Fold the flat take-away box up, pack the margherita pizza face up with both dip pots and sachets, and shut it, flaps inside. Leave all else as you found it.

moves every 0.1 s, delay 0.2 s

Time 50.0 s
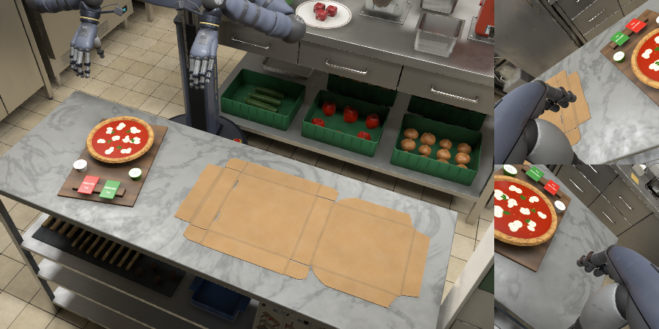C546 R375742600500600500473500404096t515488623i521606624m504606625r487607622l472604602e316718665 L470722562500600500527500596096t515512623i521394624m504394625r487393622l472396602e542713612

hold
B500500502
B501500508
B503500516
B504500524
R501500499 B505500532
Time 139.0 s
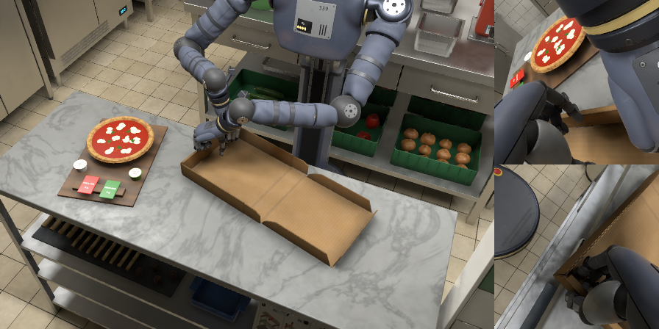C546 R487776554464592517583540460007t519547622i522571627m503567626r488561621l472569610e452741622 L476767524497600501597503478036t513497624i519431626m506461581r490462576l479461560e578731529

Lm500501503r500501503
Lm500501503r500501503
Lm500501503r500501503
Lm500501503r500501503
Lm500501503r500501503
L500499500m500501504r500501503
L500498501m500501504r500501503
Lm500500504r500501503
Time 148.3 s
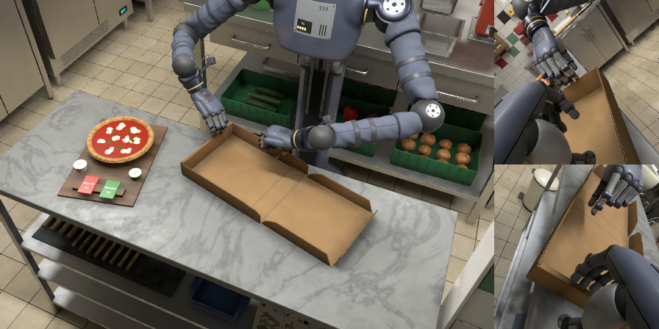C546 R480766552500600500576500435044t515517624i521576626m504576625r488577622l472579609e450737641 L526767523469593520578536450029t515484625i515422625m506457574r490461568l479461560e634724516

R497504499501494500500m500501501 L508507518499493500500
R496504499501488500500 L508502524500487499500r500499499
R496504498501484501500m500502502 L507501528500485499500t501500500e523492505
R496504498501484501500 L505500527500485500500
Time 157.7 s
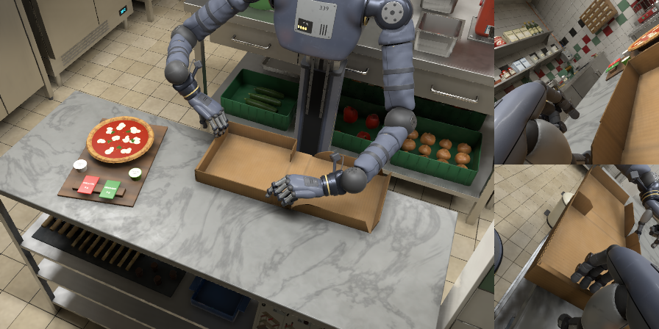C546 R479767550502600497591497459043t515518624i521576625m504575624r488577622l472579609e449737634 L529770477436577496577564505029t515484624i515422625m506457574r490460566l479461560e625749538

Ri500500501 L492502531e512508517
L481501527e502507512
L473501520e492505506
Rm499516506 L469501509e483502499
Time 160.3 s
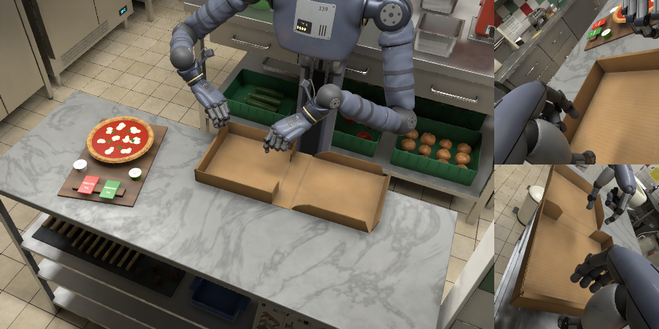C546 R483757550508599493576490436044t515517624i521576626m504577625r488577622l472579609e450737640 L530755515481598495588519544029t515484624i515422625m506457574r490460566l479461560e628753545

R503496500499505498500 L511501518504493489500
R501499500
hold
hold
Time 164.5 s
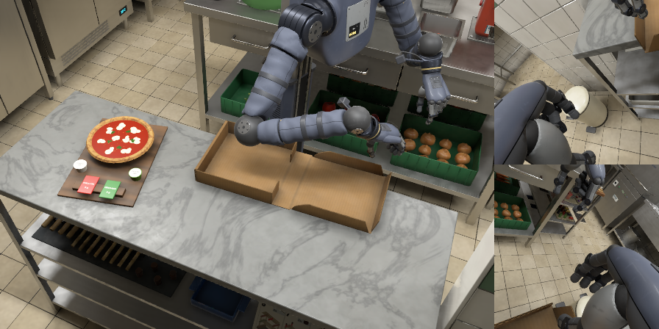C546 R609755514513599506590486541044t515517624i521576626m504577625r488577622l472579609e511738514 L651755556500600500475500597029t515484624i515422625m506457574r490460566l479461560e661754642

R499500500 B501500533
B501500526
L499500499 B501500519
B501500512
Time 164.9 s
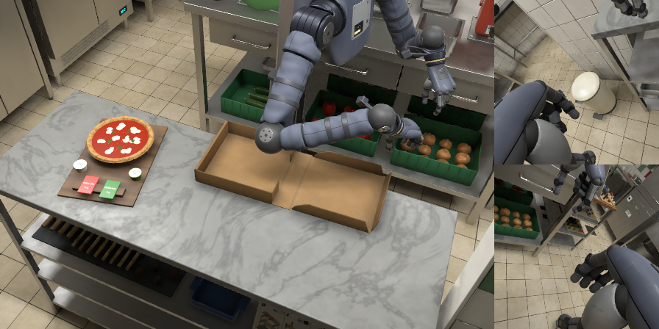C546 R622755519512599508584486552044t515517624i521576626m504577625r488577622l472579609e525738507 L658755566500600500463500593029t515484624i515422625m506457574r490460566l479461560e657754653

R499500499 B500500505
B494500500
L499499500 B484500499
B474500499
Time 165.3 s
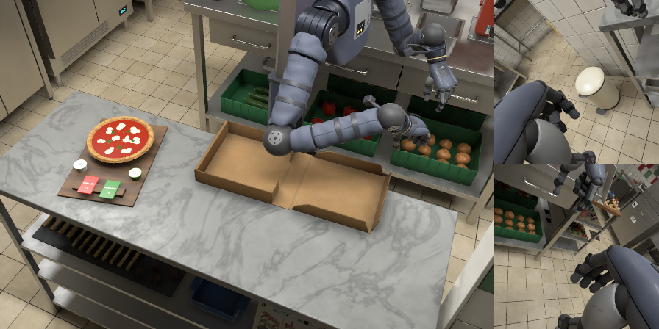C546 R627755521512599508582486556044t515517624i521576626m504577625r488577622l472579609e529738505 L660755569500600500459500591029t515484624i515422625m506457574r490460566l479461560e656754656

B464500499
B454500498
B447500499
B442500499
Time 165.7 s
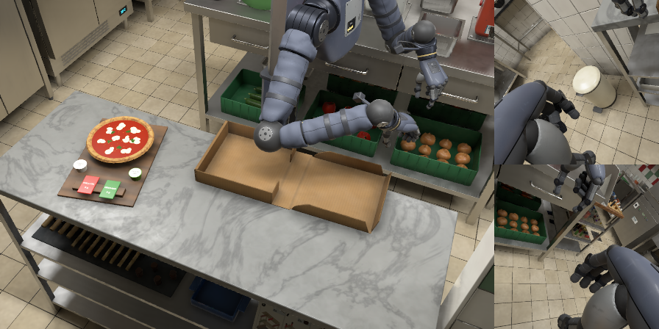C546 R618755526511599508582486556044t515517624i521576626m504577625r488577622l472579609e520738511 L651755575500600500459500591029t515484624i515422625m506457574r490460566l479461560e647754662

B437500499
B435500499
B435500500
B437500500
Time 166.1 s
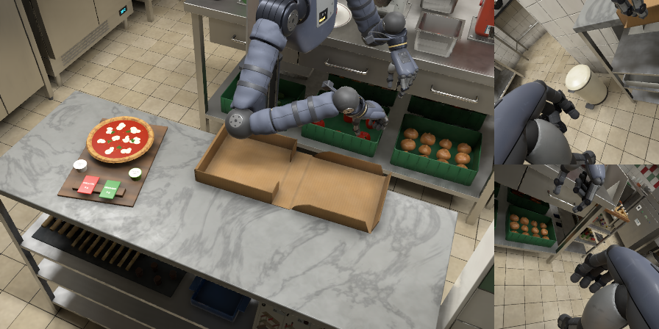C546 R596755540512599508582486556044t515517624i521576626m504577625r488577622l472579609e498738525 L630755589500600500459500591029t515484624i515422625m506457574r490460566l479461560e625754675

B440500500
B445500500
B452500500
B460500500
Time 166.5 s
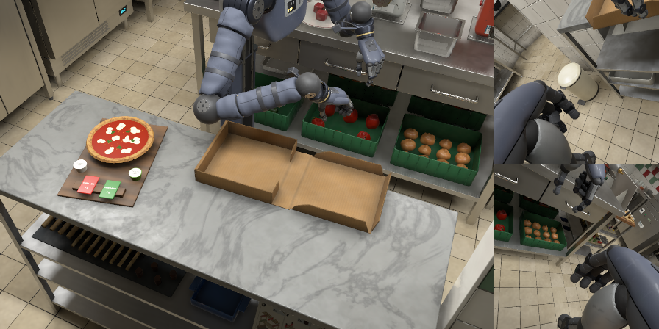C546 R572755556512599508582486556044t515517624i521576626m504577625r488577622l472579609e475738540 L605755604500600500459500591029t515484624i515422625m506457574r490460566l479461560e602754691

B470500500
R502501499 B481500500
B492500500
B499500497
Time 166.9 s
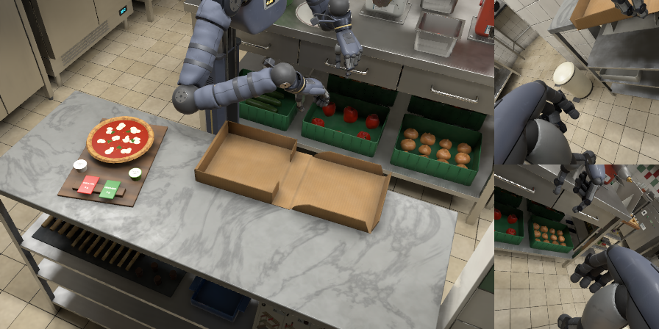C546 R556754566512599508582486556044t515517624i521576626m504577625r488577622l472579609e459738550 L590754614500600500459500591029t515484624i515422625m506457574r490460566l479461560e586754700

B501500491
B501500482
B502500473
L498499500 B503500465
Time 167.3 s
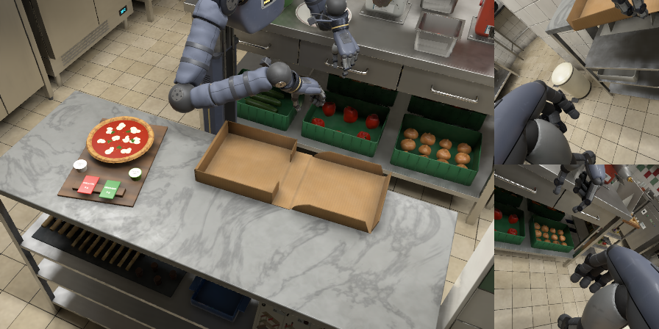C546 R554755566512599508583486554044t515517624i521576626m504577625r488577622l472579609e456738551 L588755614500600500460500592029t515484624i515422625m506457574r490460566l479461560e585754700

R499500499 B503500458
B504500452
B504500445
L499500500 B504500439
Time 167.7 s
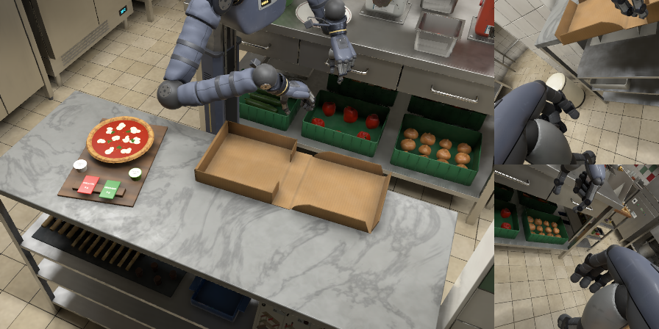C546 R544755560513599507588486546044t515517624i521576626m504577625r488577622l472579609e446738556 L583755604500600500470500595029t515484624i515422625m506457574r490460566l479461560e590754691

B505500433
R499500500500501500500 B506500429
L500500499 B506500425
B506500423
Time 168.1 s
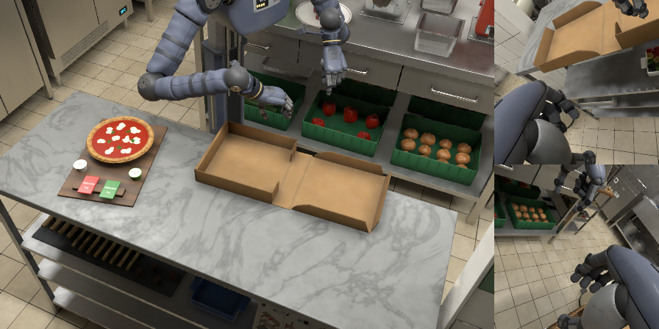C546 R526755552514599504595486529044t515517624i521576626m504577625r488577622l472579609e428738566 L572755588500600500488500599029t515484624i515422625m506457574r490460566l479461560e595754672

B506500421
B506500420
B506500419
B506500419
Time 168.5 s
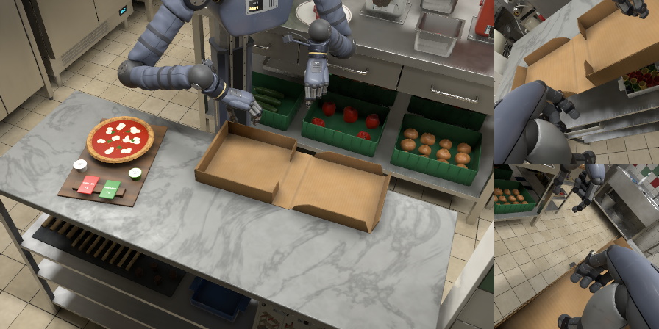C546 R501755547514599501599486505044t515517624i521576626m504577625r488577622l472579609e409738584 L555755571500600500512500599029t515484624i515422625m506457574r490460566l479461560e596754647

B506500421
B506500423
B505500426
B505500430
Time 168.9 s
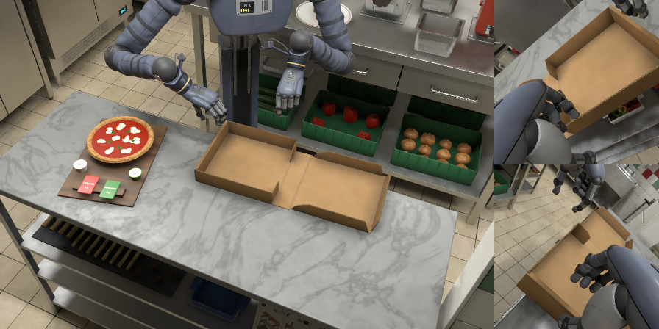C546 R475755549514599498597486480044t515517624i521576626m504577625r488577622l472579609e395738607 L533755559500600500536500593029t515484624i515422625m506457574r490460566l479461560e591754622

B505500436
B505500442
B504500447
B504500454
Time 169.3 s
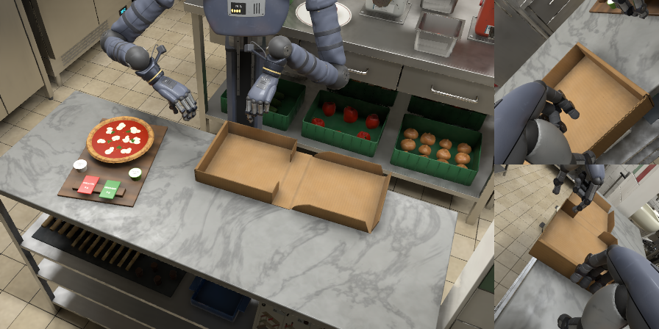C546 R452755555513599494590486460044t515517624i521576626m504577625r488577622l472579609e387738630 L511755553500600500555500583029t515484624i515422625m506457574r490460566l479461560e582754602

B503500461
B502500469
R501500500 L501500500 B502500477
B502500486
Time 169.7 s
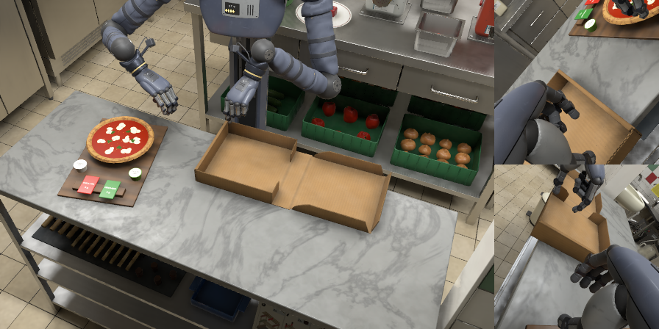C546 R439755562512599493584486447044t515517624i521576626m504577625r488577622l472579609e385738645 L496755551500600500567500574029t515484624i515422625m506457574r490460566l479461560e574754590

R502500499 L502500500 B501500494
hold
hold
R500499501500499500500
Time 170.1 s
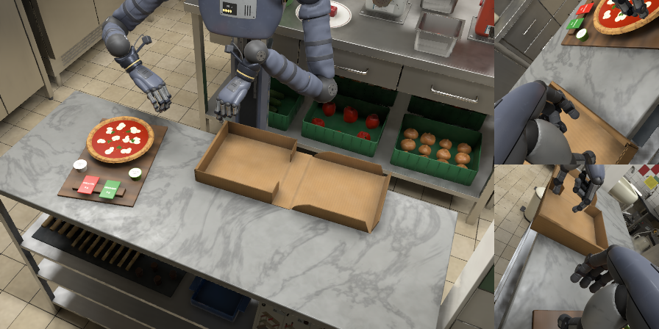C546 R434755565512599492581486443044t515517624i521576626m504577625r488577622l472579609e385738650 L491755551500600500571500571029t515484624i515422625m506457574r490460566l479461560e571754586

hold
hold
R492501477501510501500t500497500i500503500m500502500r500503500l500502500
R484502455502520501500t500489500i500511500m500511500r500511500l500511500
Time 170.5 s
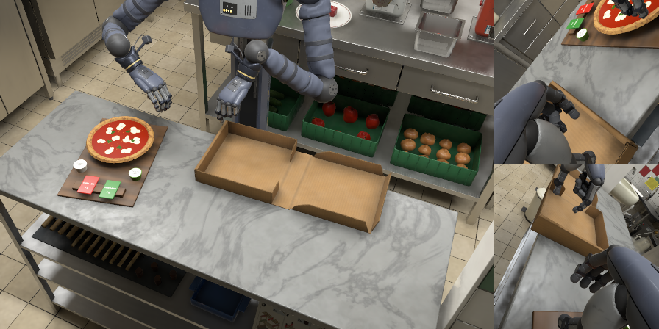C546 R435755565512599492581486444044t515517624i521576626m504577625r488577622l472579609e385738650 L492755551500600500571500571029t515484624i515422625m506457574r490460566l479461560e571754586

R481502447503523501500t500481500i500519499m500518500r500519500l501514499
R480503446503523501500t500481500i500518500m500519500r500518500l501514497
R481502447502523501500i500512500r500512500e514506461
R481502447502523502500i500505500l500505498e517505460
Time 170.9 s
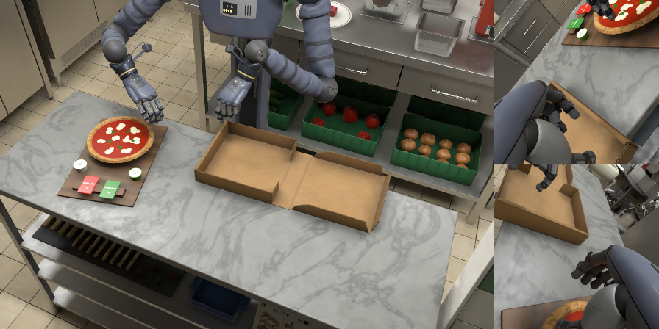C546 R429755550509599493566489426063t515508624i521586626m504586626r488587622l472589609e386739639 L492755551500600500570500571029t515484624i515422625m506457574r490460566l479461560e571754586

R481502447502523502500
R481502447502524502500l499504498
R481503447502524502500
R481503446502523502500
